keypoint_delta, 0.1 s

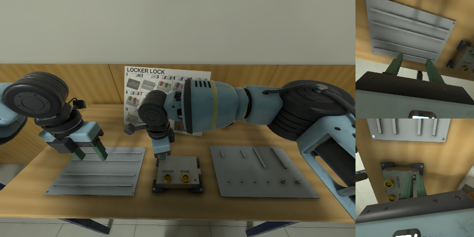R -57 381 245, -1 100 0, -25 0 97, 10. L -261 319 203, 0 100 0, 100 0 0, 60. Base. Head 0 40. Camera 444, 0 64 77, 100 0 0

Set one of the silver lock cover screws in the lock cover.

R499503500501500504503500496 L500500500 B500500500
